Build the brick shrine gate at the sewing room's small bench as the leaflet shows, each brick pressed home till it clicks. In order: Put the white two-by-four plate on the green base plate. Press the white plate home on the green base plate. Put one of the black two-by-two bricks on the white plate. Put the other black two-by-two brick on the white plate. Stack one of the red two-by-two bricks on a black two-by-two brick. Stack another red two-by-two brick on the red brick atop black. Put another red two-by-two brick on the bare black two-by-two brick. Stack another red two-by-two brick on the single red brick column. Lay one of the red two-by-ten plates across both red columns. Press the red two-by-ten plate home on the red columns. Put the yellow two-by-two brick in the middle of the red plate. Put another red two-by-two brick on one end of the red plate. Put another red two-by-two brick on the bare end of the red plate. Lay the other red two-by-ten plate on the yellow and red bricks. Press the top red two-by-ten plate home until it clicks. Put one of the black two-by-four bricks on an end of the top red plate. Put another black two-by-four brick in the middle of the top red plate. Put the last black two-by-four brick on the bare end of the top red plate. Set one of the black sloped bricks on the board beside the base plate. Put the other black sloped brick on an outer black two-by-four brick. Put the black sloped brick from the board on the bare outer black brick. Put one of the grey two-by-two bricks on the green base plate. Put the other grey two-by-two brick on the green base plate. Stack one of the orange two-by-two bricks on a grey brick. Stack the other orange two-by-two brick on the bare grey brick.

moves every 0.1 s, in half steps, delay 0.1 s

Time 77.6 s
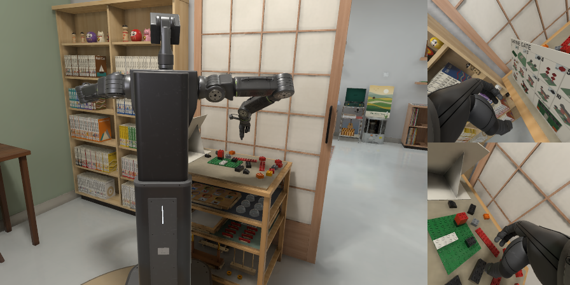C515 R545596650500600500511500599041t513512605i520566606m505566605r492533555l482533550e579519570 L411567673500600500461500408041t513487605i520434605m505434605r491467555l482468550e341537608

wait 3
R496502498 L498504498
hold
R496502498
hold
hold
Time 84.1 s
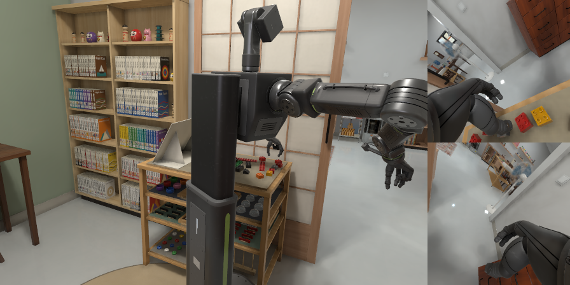C515 R663596482500600500591500541041t513512605i520566606m505566605r492534555l482533550e611519412 L588620628500600499402500520041t513487605i520434605m505434605r491467555l482468550e498548634

L494560504
L496534500
hold
hold
hold
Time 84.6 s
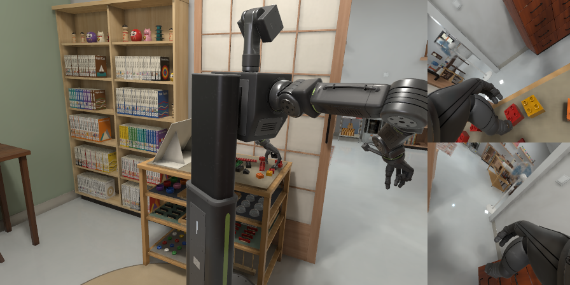C515 R663596482500600500591500541041t513512605i520566606m505566605r492533555l482533550e611519412 L587628629500600500402500521041t513487605i520434605m505434605r491467555l482468550e499551633

hold
hold
hold
L500500500
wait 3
L500510498
L500522498
L500538498
L500550500
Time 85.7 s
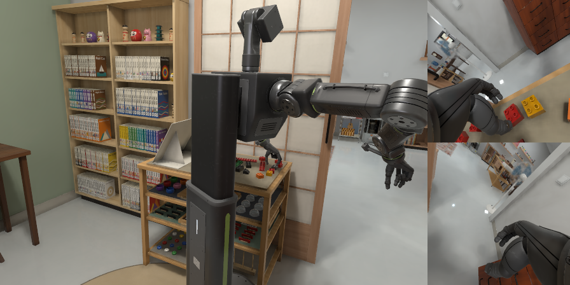C515 R663596482500600500591500541041t513512605i520566606m505566605r492534555l482533550e611519412 L588630628500600500402500521041t513487605i520434605m505434605r491467555l482468550e501553632

L500548500500500498500
L500538500
L498524500
hold
hold
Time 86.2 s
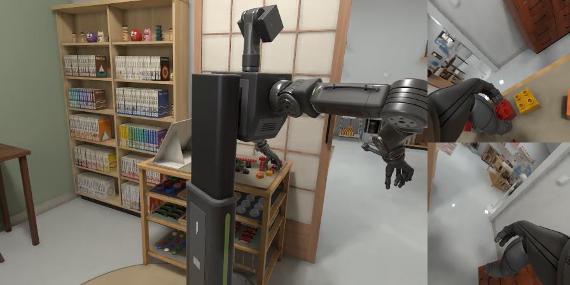C515 R663596482500600500591500541041t513512605i520566606m505566605r492534555l482533550e611519412 L588638628500600500402500521041t513487605i520434605m505434605r491467555l482468550e503557631

Lt500497500i500503500m500503500
Lt500495500i500505500m500505500
Lt500495500m500505500
Lt500495500i500505500m500505500
Lt500496500i500504500m500505500
